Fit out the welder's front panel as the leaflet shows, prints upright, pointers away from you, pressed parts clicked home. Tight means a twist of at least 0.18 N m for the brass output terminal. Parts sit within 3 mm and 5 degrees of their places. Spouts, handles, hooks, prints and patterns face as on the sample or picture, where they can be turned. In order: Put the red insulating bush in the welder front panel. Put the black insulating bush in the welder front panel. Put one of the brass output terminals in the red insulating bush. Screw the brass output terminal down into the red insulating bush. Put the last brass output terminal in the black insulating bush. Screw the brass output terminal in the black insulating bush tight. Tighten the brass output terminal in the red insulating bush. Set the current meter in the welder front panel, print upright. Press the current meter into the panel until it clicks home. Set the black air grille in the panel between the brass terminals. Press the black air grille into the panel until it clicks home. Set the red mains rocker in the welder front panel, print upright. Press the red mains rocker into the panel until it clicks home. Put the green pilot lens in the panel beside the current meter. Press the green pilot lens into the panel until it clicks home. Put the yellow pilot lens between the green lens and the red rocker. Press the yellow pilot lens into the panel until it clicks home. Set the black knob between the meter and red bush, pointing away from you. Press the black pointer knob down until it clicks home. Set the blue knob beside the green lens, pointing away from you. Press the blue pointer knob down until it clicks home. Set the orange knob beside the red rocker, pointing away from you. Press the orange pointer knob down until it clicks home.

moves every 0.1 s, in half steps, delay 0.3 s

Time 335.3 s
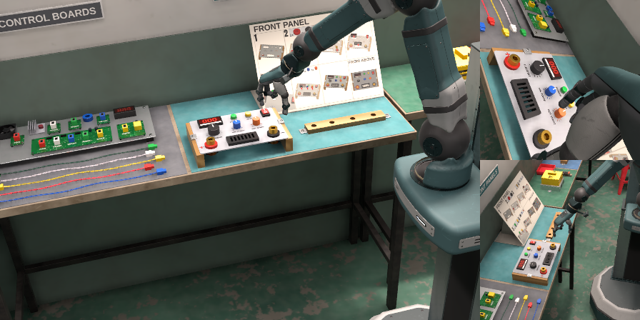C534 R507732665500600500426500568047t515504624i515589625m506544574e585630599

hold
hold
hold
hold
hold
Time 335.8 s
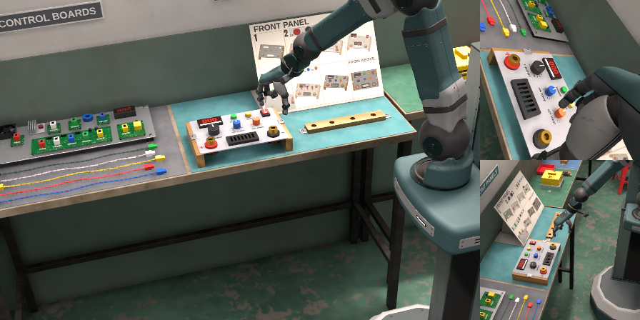C534 R507732665500600500426500568047t515504624i515589625m506544574e585630599

done
